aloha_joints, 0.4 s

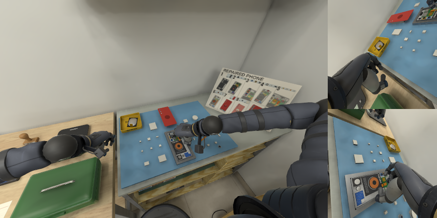R joints 97 67 -123 133 48 -36 34, 409 -177 938, 6 -2 -100, 65 76 2, 25, tips 16 19 106, 17 75 108, 7 43 74, -10 41 65, -21 39 59. L joints 82 63 -99 133 46 -57 57, 440 168 969, 0 0 -100, -90 43 0, 6, tips 18 -32 106, 18 -61 108, 7 -43 74, -10 -40 66, -21 -39 59. Torso joints 740. Base. Camera 131 -20 1458, 71 -18 -68, -24 -97 0
[1.436, 1.100, -1.719, 2.323, 0.803, -1.003, 0.994, 0.06, 0.018, -0.032, 0.106, 0.018, -0.061, 0.108, 0.007, -0.043, 0.074, -0.010, -0.040, 0.066, -0.021, -0.039, 0.059, 1.693, 1.164, -2.143, 2.318, 0.842, -0.623, 0.597, 0.26, 0.016, 0.019, 0.106, 0.017, 0.075, 0.108, 0.007, 0.043, 0.074, -0.010, 0.041, 0.065, -0.021, 0.039, 0.059, 0.740, 0.000, 0.000, 0.000]

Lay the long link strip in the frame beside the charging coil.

[1.436, 1.100, -1.719, 2.324, 0.802, -1.004, 0.995, 0.06, 0.018, -0.032, 0.106, 0.018, -0.061, 0.108, 0.007, -0.044, 0.073, -0.010, -0.040, 0.065, -0.021, -0.039, 0.060, 1.683, 1.177, -2.127, 2.318, 0.852, -0.630, 0.584, 0.23, 0.016, 0.022, 0.106, 0.017, 0.071, 0.108, 0.007, 0.043, 0.075, -0.010, 0.041, 0.065, -0.021, 0.039, 0.059, 0.740, 0.000, 0.000, 0.000]
